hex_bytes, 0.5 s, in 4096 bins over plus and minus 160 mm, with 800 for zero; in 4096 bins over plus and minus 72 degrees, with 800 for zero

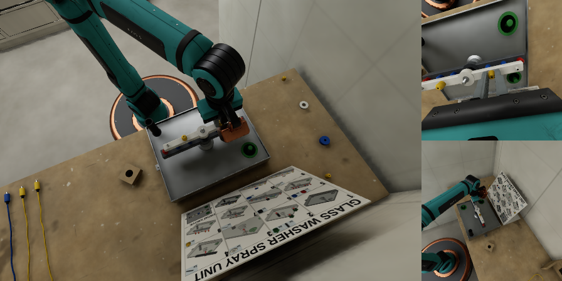R -1 550 272, 0 100 0, 92 0 40, 15. Camera 712, -5 93 36, 100 6 0

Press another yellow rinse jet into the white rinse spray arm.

80080D7E7800800800C1C
